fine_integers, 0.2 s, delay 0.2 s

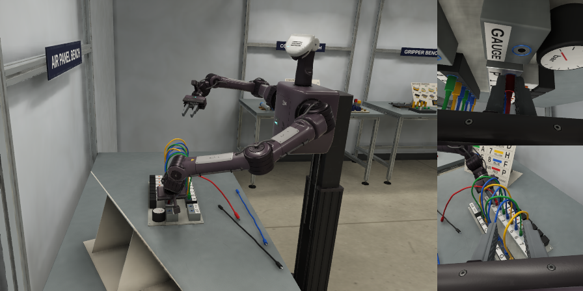R 495 -309 347, 44 76 -47, 87 -50 0, 33. L 609 53 59, 4 -71 -70, 100 6 -1, 12. Base. Camera 705 1451 742, -20 -93 -30, -98 19 5
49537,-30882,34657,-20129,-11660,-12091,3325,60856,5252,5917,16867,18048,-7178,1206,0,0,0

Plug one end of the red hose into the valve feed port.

49801,-30875,34567,-20150,-11663,-12062,3325,60851,5237,5523,16956,18244,-7045,8,14,-29,-3
